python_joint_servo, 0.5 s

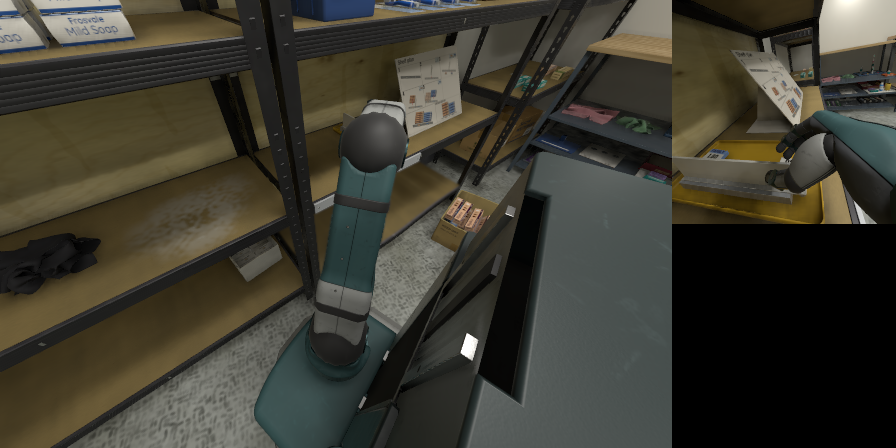R joints 70 25 91 3 62, 339 -662 722, 69 -35 -63, -42 -91 4, 29, tips 15 25 125, 21 69 125, 4 69 125. Torso joints 179. Base. Head -54 49. Camera -14 110 1129, 39 -53 -75, -81 -59 0
arm.servo_j([1.222, 0.434, 1.581, 0.049, 1.083])
arm.gripper.move(0.029)
arm.move_thumb(0.015, 0.025, 0.125)
arm.move_index(0.021, 0.069, 0.125)
arm.move_middle(0.004, 0.069, 0.125)
torso.move(0.179)
base.move(0.000, 0.000, 0.000)
head.move(-0.939, 0.849)

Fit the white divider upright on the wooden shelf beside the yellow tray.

arm.servo_j([1.206, 0.493, 1.556, 0.017, 1.087])
arm.move_middle(0.004, 0.070, 0.125)
head.move(-0.936, 0.848)
